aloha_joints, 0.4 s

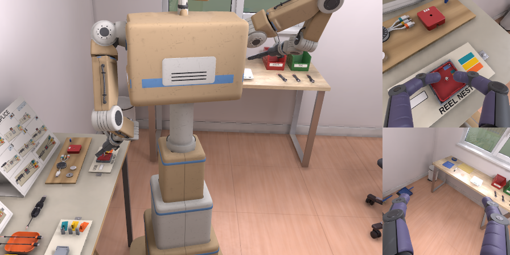R joints 30 132 -103 144 41 10 146, 269 -443 469, 88 23 -40, 34 -92 21, 126, tips 0 -74 146, 0 74 147. L joints -34 5 -25 90 50 -20 124, 184 339 42, 53 42 -74, 69 -72 9, 19, tips 0 19 131, 0 -16 130. Torso joints 722. Base. Camera -1309 254 1001, 85 -19 -49, -21 -98 3
[-0.595, 0.089, -0.444, 1.565, 0.872, -0.355, 2.169, 0.15, 0.000, 0.019, 0.131, 0.000, -0.016, 0.130, 0.528, 2.306, -1.800, 2.509, 0.713, 0.180, 2.542, 1.00, 0.000, -0.074, 0.146, 0.000, 0.074, 0.147, 0.722, 0.000, 0.000, 0.000]

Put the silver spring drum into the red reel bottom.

[-0.759, 0.509, -0.444, 1.799, 0.520, -0.422, 2.254, 0.32, 0.000, 0.030, 0.131, 0.000, -0.029, 0.130, 0.528, 2.306, -1.799, 2.511, 0.713, 0.177, 2.540, 1.00, 0.000, -0.074, 0.146, 0.000, 0.074, 0.147, 0.722, 0.000, 0.000, 0.000]
